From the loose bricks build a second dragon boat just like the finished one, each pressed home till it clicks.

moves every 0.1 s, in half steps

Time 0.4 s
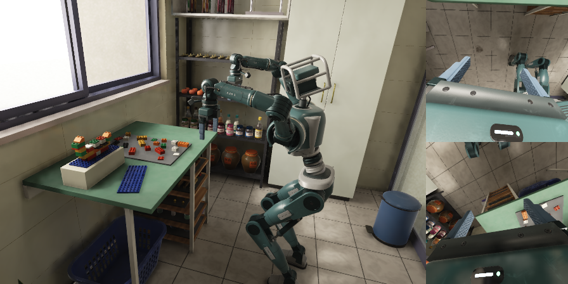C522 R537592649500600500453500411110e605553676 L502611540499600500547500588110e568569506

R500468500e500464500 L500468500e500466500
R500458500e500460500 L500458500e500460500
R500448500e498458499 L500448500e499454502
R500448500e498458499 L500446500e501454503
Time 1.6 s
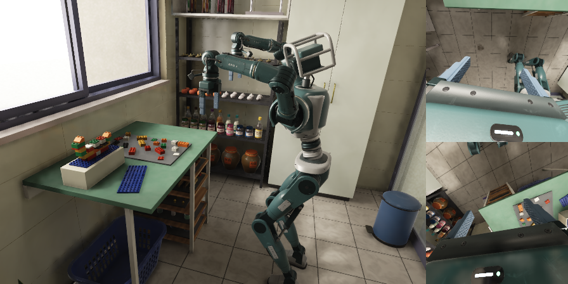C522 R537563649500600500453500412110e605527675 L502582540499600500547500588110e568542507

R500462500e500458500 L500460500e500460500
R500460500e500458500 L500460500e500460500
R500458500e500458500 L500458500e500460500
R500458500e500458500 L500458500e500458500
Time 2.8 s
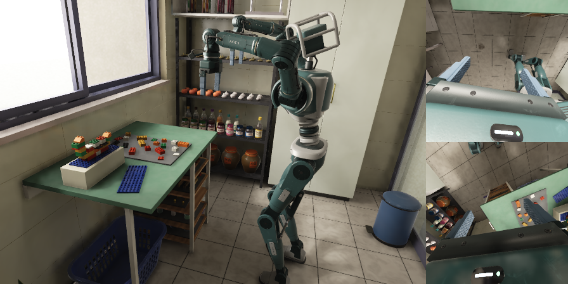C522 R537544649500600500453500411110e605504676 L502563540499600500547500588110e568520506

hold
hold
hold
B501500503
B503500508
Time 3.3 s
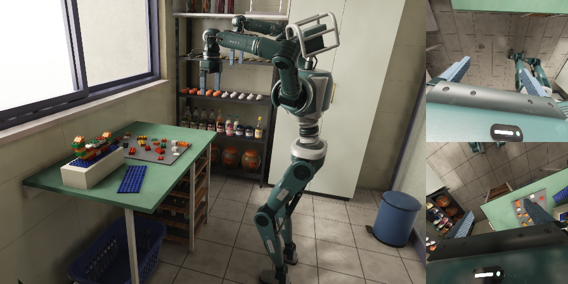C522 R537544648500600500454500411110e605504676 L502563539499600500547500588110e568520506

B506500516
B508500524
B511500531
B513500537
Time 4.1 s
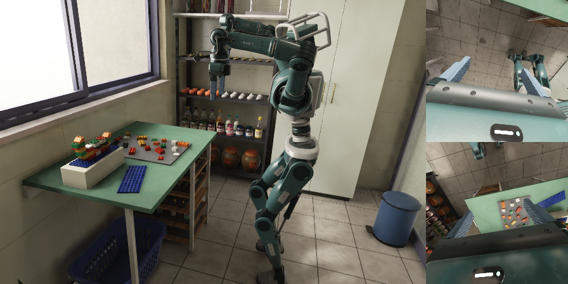C522 R519544630500600500476500403110e581504673 L510563516499600500525500597110e581520499

R500500500 B524500566
B525500571
B526501575
B528501579
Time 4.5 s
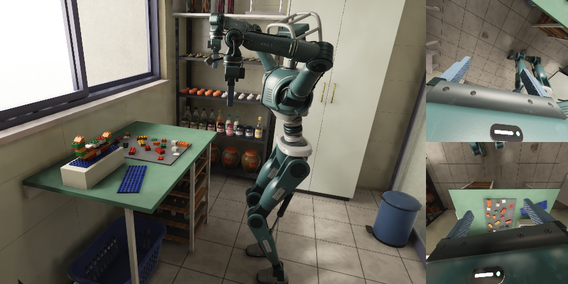C522 R506544610500600500497500400110e559504666 L522562497499600500504500600110e595520495

B529501581
B530501582
B530501584
B530501585
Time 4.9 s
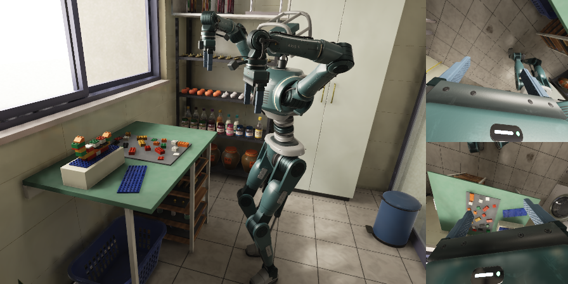C522 R497544584500600500522500402110e535504651 L541563478499600500479500598110e611520495

B530501586
B530501585
B530501584
B530501583
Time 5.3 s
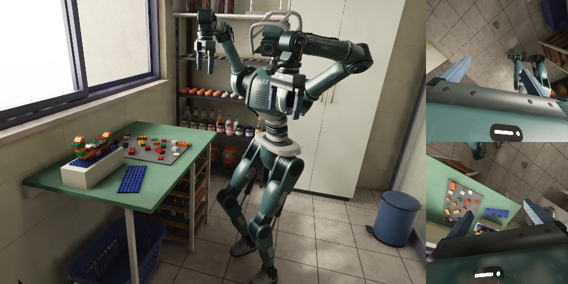C522 R495544556500600500546500411110e515504630 L564563464499600500455500589110e628520498

B528501580
B527501576
B526501573
B525500569
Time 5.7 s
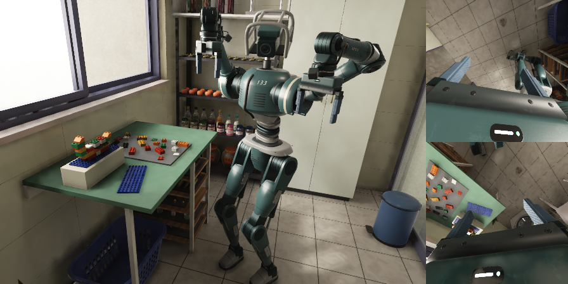C522 R499544534500600500562500422110e502504607 L584563458499600499438500579110e642520505

B523500565
B521500559
B519501553
B517500547
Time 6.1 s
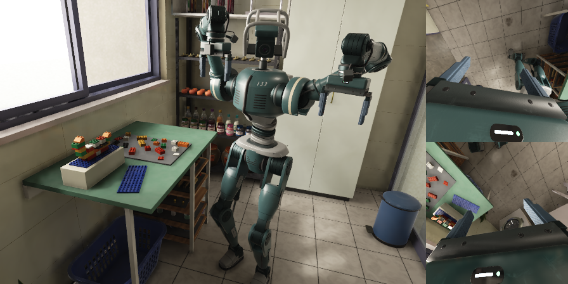C522 R506544514500600500577500436110e495504588 L605563456499600499424500565110e652520512

B514500541
B512500535
B510500528
B507500520
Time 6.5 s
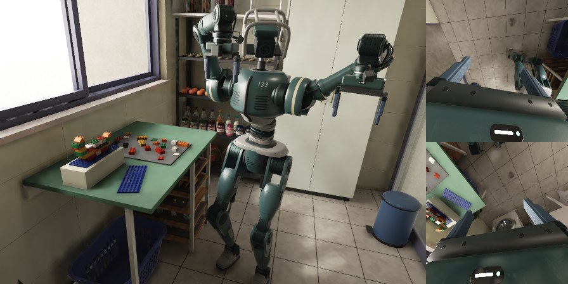C522 R512544504500600500582500443110e493504576 L616563456500600499418500557110e657520518

B504500512
B502500506
hold
hold
hold
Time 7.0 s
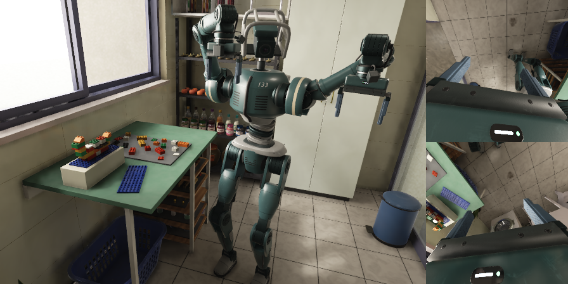C522 R513544503500600500583500445110e493504573 L617563456500600499417500556110e658520519

hold
R485518521500510500497
R469540544500520500492
R454558565500528500500e426494560
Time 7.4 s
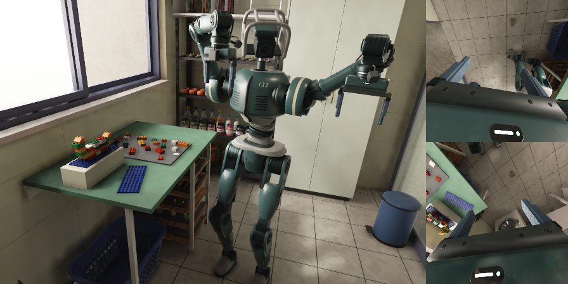C522 R508550509500600500578500437102e488503579 L617563456500600499417500556110e658520519

R445568579501536498495e410506567
R442574584501538498500e405518569
R441576586503538499495e409528569
R443578587502538501500e410540567
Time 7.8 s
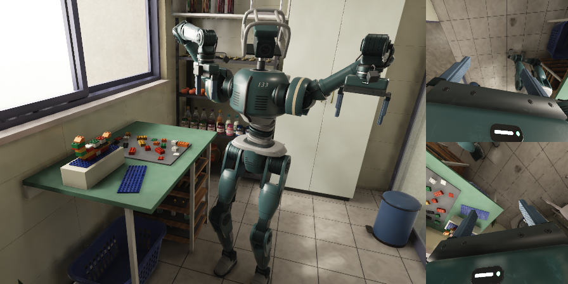C522 R496565527500600500557500418092e469506593 L617563456500600499417500556110e658520519

R444576585502538501495e420544571
R444574585502538501500e426552572
R443576587503538499494e431560575
R441576586503538499500e432574578
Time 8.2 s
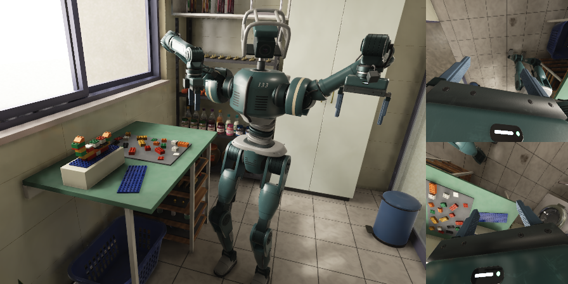C522 R485580542500600500535500406081e452517609 L617563456500600499417500556110e658520519

R442576584502538501495e439582582
R442576584502538501500e446596586
R444574585502538501495e454612591
R444574585502538501500e469620598
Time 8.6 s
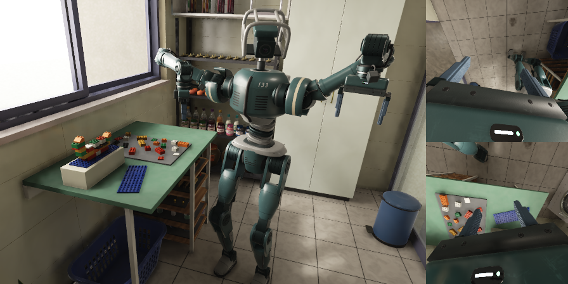C522 R471598562500600500503500400071e440538628 L617562456500600499417500556110e658520519

R442576584500538500495e492624603
R440576583500538500500e513624606
R440576583502538501495
R442576584502538501500
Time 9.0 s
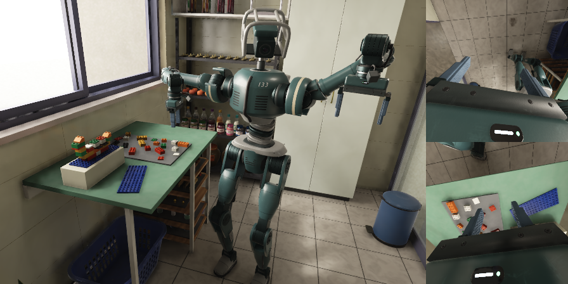C522 R458615580500600499475500403061e442565651 L617562456500600499417500556110e658520519

R442576584502538501494e568590597
R440576583502538501500e576564588
R438574584502538501495e577538574
R436574583500538500500e576528564
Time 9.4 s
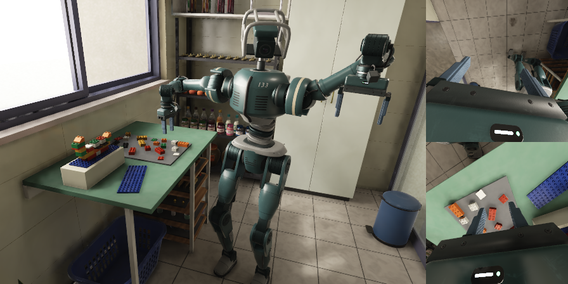C522 R445631598501600500448500415050e457580670 L617562456500600499417500556110e658520519

R438576584502538501496e569526551
R441580581501536503500e561522539
R446580575501534503500e546516528
R461572556502526501500e525510513
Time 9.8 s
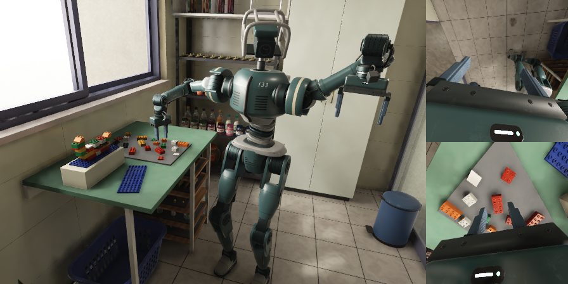C522 R433648615500600500428500431046e470584679 L617563456500600499417500556110e658520519

R475558534500516500500
R487532513
R497510505500502500497
R500500500502500501497
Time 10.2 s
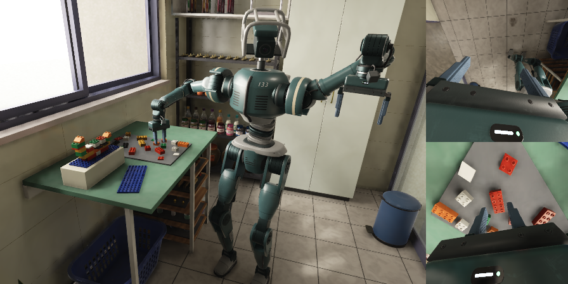C522 R431654618500600500424500435043e471585679 L617563456500600499417500556110e658520519

hold
hold
hold
hold
Re493482500
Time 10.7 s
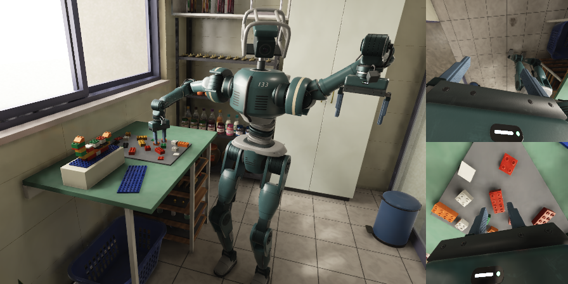C522 R431654618500600500425500434043e471585679 L617563456500600499417500556110e658520519

Re488470500
Re490472501
hold
hold
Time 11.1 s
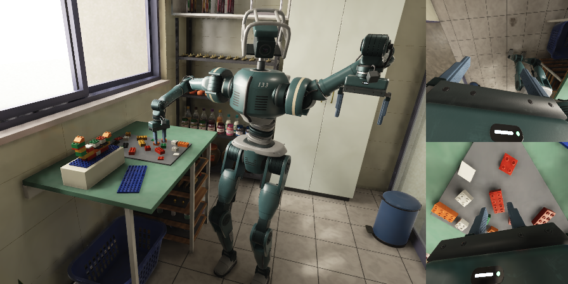C522 R431654618500600500425500434043e469580679 L617563456500600499417500556110e658520519

R500500500
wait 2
R498516503500502500500
R495530509
R494536510500502500500
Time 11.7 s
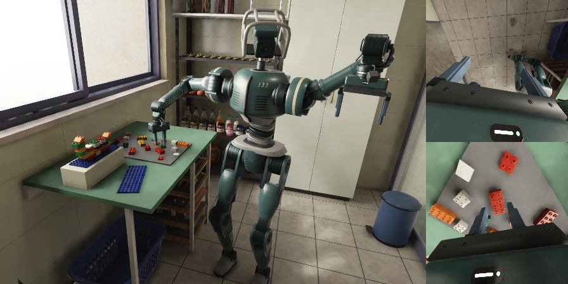C522 R431656618500600500424500435043e469580679 L617563456500600499417500556110e658520519

R496532507500502500500
R498518503e492488498
hold
hold
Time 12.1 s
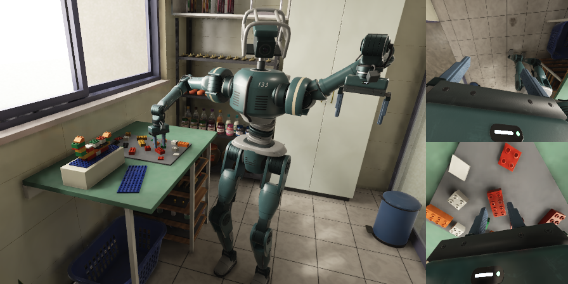C522 R430661619500600500424500435043e467578678 L617562456500600499417500556110e658520519

hold
R500514500500502500500e490492494
R500528500e478482487
R500532500e473476483
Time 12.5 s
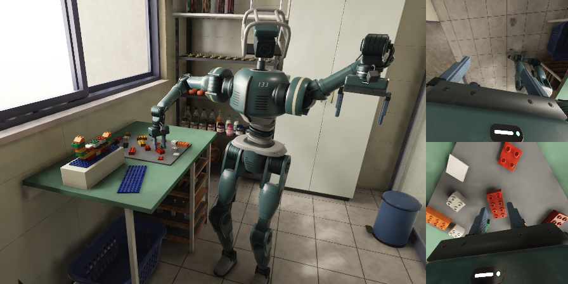C522 R430664619500600500423500436043e465576676 L617562456500600499417500556110e658520519

R501528498e476478486
R500516500e486486492
hold
R500500500
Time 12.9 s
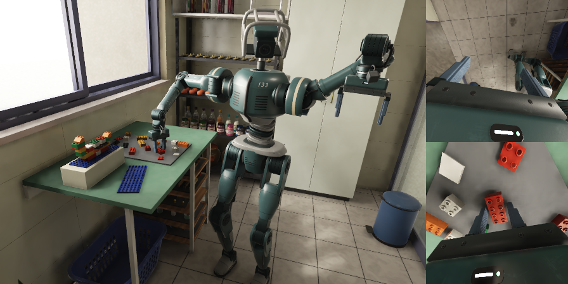C522 R430668619500600500423500436043e461573674 L617563456500600499417500556110e658520519

R500500500500500500477
hold
Re497494498
R500502500
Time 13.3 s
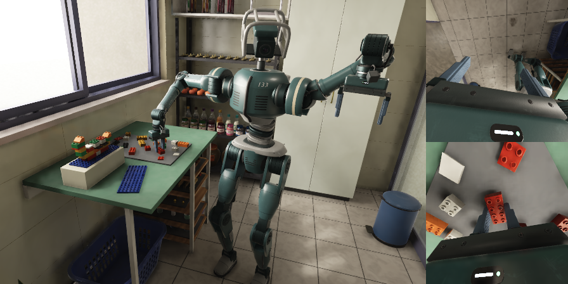C522 R430668619500600500423500436030e461573674 L617562456500600499417500556110e658520519

hold
hold
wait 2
R500470496
R497442486500502500500
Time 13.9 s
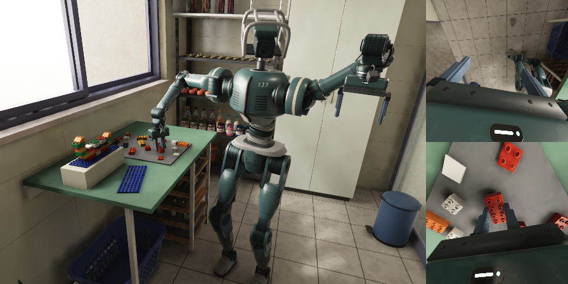C522 R430666619500600500423500436030e462572675 L617563456500600499417500556110e658520519

R488440446500512500500
R479458403500520500500
R473480378500524500500
R472496373500526500500
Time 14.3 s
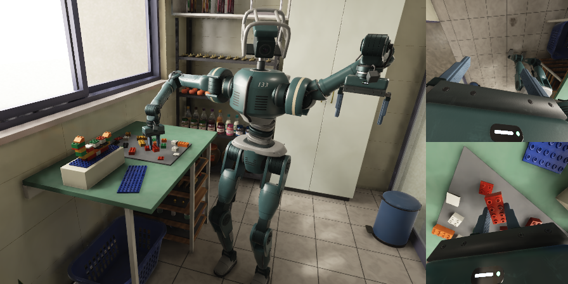C522 R425656598500600500414500448030e452571665 L617563456500600499417500556110e658520519

R472502373500526500500
R472504373502526501500
R472504373501526503500e442486372
R471504370499526502500e456488371
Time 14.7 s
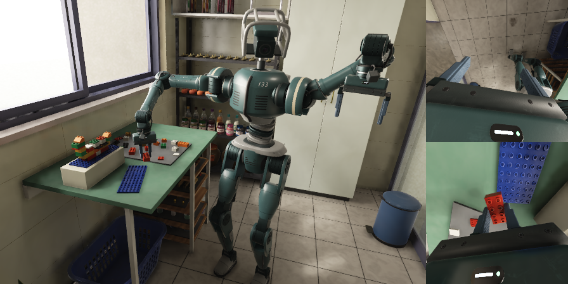C522 R420657571500600501406500466030e437569639 L617562456500600499417500556110e658520519

R470502372499526502500e471492370
R472504373499526502500
R473506371499526502500
R473512378499524502500
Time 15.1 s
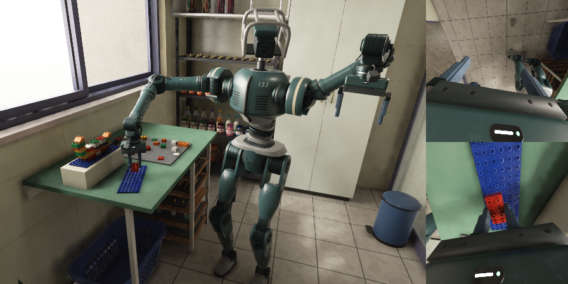C522 R414658547500600500402501483030e433570611 L617562456500600499417500556110e658520519

R481522404499518502500
R486532438499512502500
R492526472
R497512493
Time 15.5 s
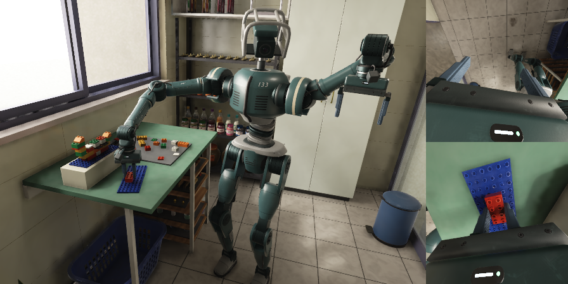C522 R411663531500600500400500493030e435575594 L617563456500600499417500556110e658520519

hold
hold
hold
hold
R504506500
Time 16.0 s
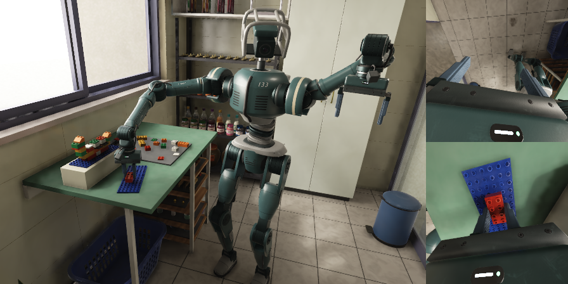C522 R412663532500600500400500492030e435575594 L617563456500600499417500556110e658520519

R508512498
R507516500
R503514499
R498514499
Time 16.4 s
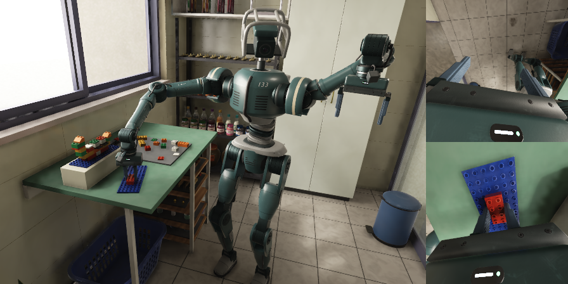C522 R413666532500600500400500492030e436577594 L617563456500600499417500556110e658520519

R498514499
R502516501
R502522504
R504532505503500499500
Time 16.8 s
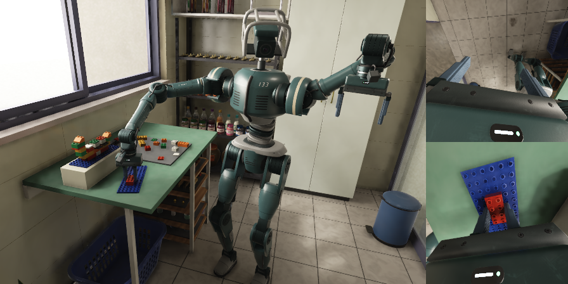C522 R412667531500600499400500493030e436578593 L618562457500600499417500556110e658520519

R504540505
hold
R503542507503500499500
hold
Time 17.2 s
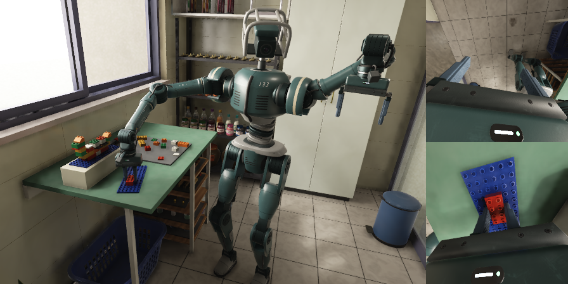C522 R412667531501600499400501493030e436578593 L618563457499600499417500556110e658520519

hold
R502520504
R499502502502500504500
R500496500
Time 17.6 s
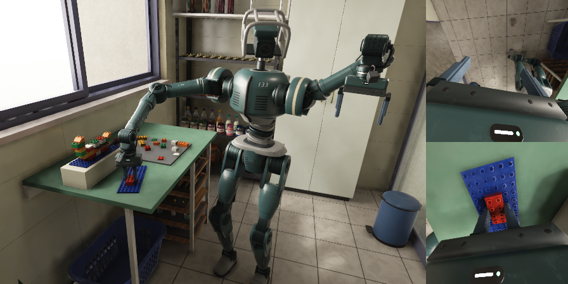C522 R412667531500600500400500493030e436578594 L617563456500600499417500556110e658520519

hold
hold
hold
R500500500
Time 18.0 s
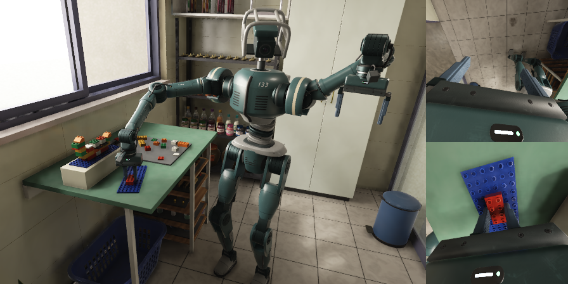C522 R412666531500600500400500493030e436577593 L617562456500600499417500556110e658520519

hold
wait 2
R503502499
R503506499
R500510500
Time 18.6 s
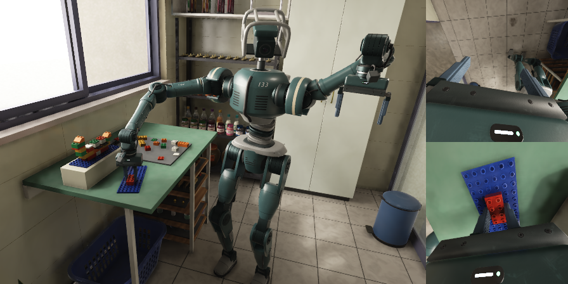C522 R413667531500600500400500493030e436577593 L617562456500600499417500556110e658520519

R499514502e501504494
R501520503e502504492
R502528504501500498500
R504536505
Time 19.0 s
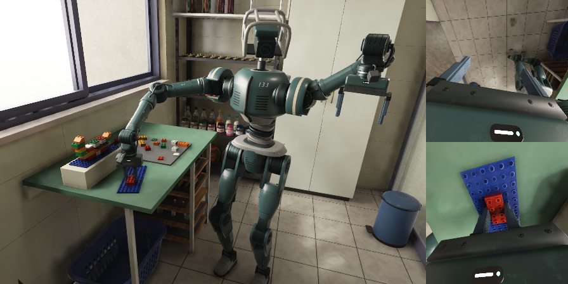C522 R413667531499600500400499493030e436577592 L618562457500600499417500556110e658520519

R504532505
R504532505
hold
hold
R502516504
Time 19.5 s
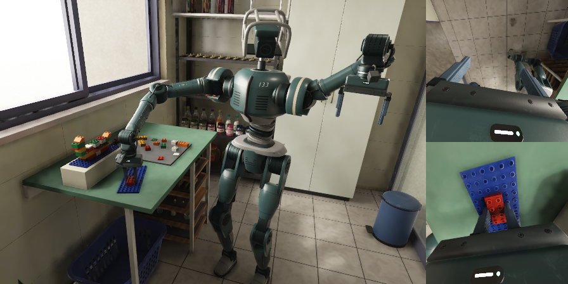C522 R413668531500600500400500493030e436578592 L618563457499600499417500556110e658520519

R501504503502498501511
R500500500
R500498500500500500500
hold
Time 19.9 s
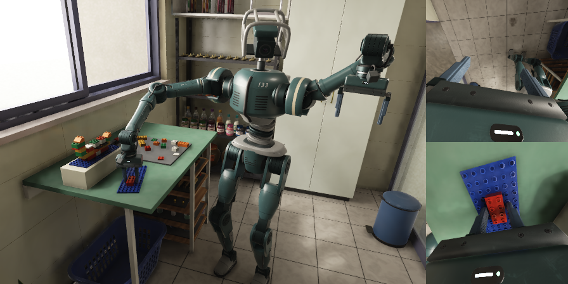C522 R413668531500600500400500492041e436577593 L617562456500600499417500556110e658520519

R499494502
R499474509500502500500
R503450525500504500500
R508450568500508500500
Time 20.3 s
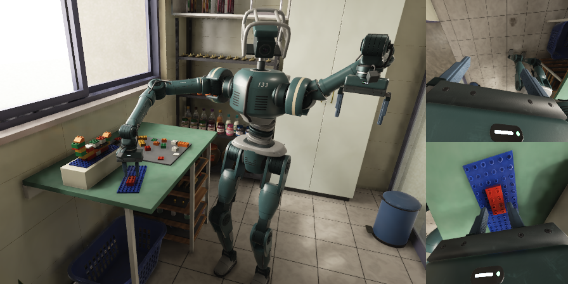C522 R413661535500600500400500494041e435574597 L617562456500600499417500556110e658520519

R513468606500514500503
R520484626501518498500
R526494628501518498500
R534496626501518498500
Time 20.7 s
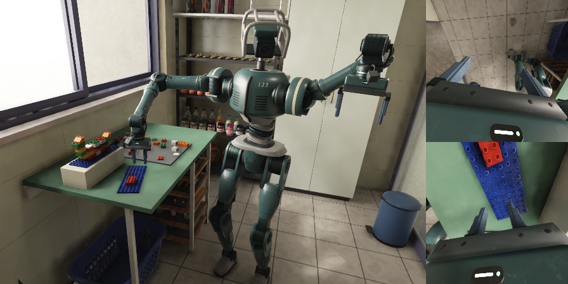C522 R417658562500600500400500507044e433569623 L617562456500600499417500556110e658520519

R543498622501518498500
R551498620501518498500
R557498618501516498500
R559496615501516498500
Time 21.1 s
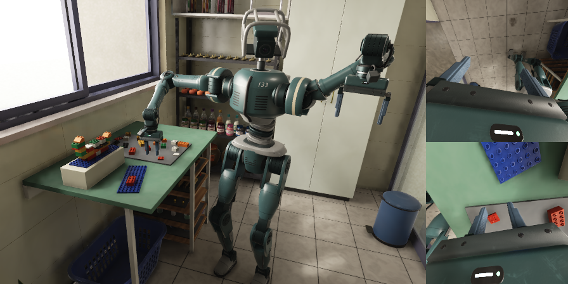C522 R428657587500600500402500519044e442570650 L617562456500600499417500556110e658520519

R563496613501518498500
R566496612500518500500e596510612
R567498613500518500500e608508603
R568502609501518498500e614498590
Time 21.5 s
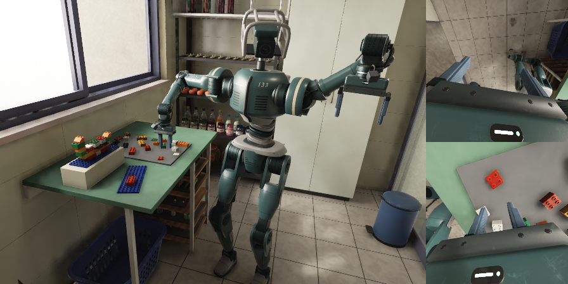C522 R440656608499600499405500531044e461572674 L617563456500600499417500556110e658520519

R562506605501516498500e614486574
R549518581501512498500e589488549
R532528555501508498500
R515522525500504500500
